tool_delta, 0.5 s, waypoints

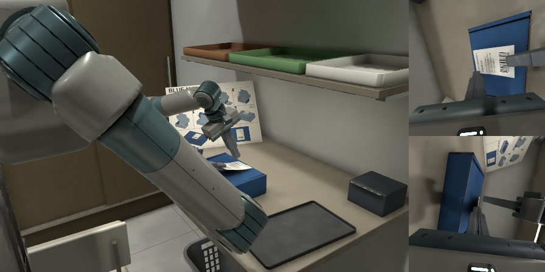R 33 481 980, 70 31 64, 23 -95 21, 0. L 89 475 1063, 35 91 23, -77 42 -49, 0. Base. Camera 581, -2 35 94, 100 5 0

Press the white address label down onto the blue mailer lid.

R501489497500500500499 L536507519500500500500 B500500500
